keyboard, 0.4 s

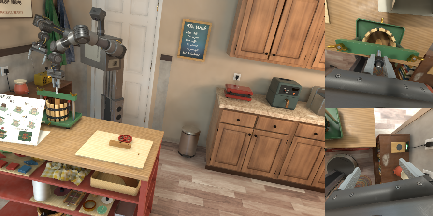R -1010 521 1989, -26 94 -22, -96 -27 -1, 110. L -713 614 1673, 0 100 0, -98 0 17, 23. Base. Camera 908, 5 38 92, 99 -13 0

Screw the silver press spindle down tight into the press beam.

L> f1 e47 x23
